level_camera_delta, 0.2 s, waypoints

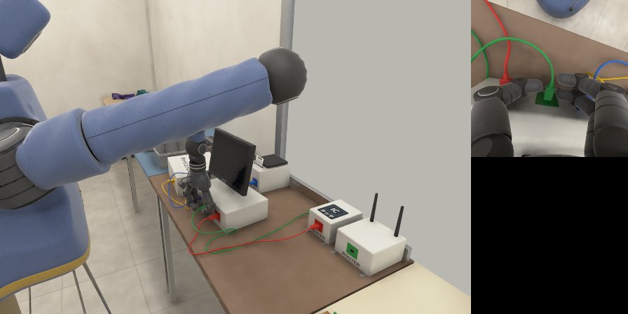R -134 618 1004, 1 100 4, -65 -2 76, 23, tips 0 -23 158, 15 22 160, -15 22 160. Base. Camera 658, 0 37 93, 100 0 0

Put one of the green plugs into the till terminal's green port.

R500490500500500500500t500500500i500500500m500501500 B500500500
